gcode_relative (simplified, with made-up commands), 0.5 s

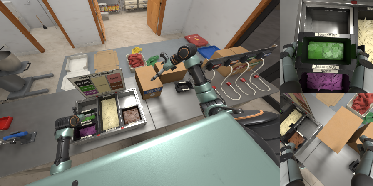R 550 -298 1220, 41 35 -84, 65 -76 0, 126, tips 0 -89 136, 12 88 137, -12 88 138. L 502 307 978, 51 -2 -86, -4 -100 0, 126, tips 0 83 140, 12 -80 142, -12 -82 141. Base. Camera 121 -23 1689, 53 -17 -83, -31 -95 0

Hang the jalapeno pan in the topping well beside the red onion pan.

T2 G91 G1 X-0.3 Y0.4 Z-11.1
T2 M100 (index) 0.0 1.6 0.6
